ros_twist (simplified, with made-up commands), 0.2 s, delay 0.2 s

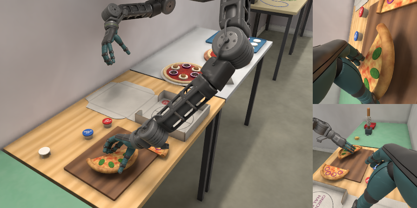R 283 -123 276, -20 54 -82, 93 36 2, 96, tips 15 -12 123, 21 106 124, 4 106 125, -13 107 122. L 537 239 67, 57 -11 -81, 17 99 -1, 90, tips 15 5 125, 21 -102 125, 4 -98 125, -12 -96 122. Base. Camera 870 926 811, -50 -66 -55, -80 60 0

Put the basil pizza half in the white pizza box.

right_twist: {linear: {x: 0.000, y: 0.000, z: 0.000}, angular: {x: 0.00, y: 0.00, z: 0.00}}
right_gripper: {position: 0.096}
right_thumb: {thumb_x: 0.000, thumb_y: 0.000, thumb_z: 0.000}
right_index: {index_x: 0.000, index_y: 0.000, index_z: 0.000}
right_middle: {middle_x: 0.000, middle_y: 0.000, middle_z: 0.000}
right_ring: {ring_x: 0.000, ring_y: 0.000, ring_z: 0.000}
left_twist: {linear: {x: -0.148, y: -0.056, z: 0.013}, angular: {x: -0.01, y: 0.01, z: 0.70}}
left_gripper: {position: 0.074}
left_thumb: {thumb_x: 0.000, thumb_y: 0.000, thumb_z: 0.000}
left_index: {index_x: 0.000, index_y: 0.000, index_z: 0.000}
left_middle: {middle_x: 0.000, middle_y: 0.000, middle_z: 0.000}
left_ring: {ring_x: 0.000, ring_y: 0.000, ring_z: 0.000}
cmd_vel: {linear: {x: 0.000, y: 0.000}, angular: {z: 0.00}}
